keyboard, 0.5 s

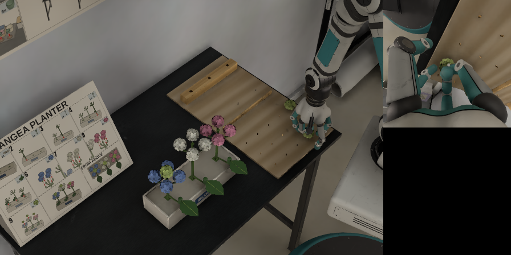R 369 1508 1269, 1 100 0, -36 1 93, 57, tips 0 -57 147, -10 4 127, 18 25 146, 12 -17 101, -29 -10 146. Base. Camera 1545, 0 76 65, 100 0 0

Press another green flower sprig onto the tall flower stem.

> f1 x2 middle -2 -2 -1 little 3 1 0
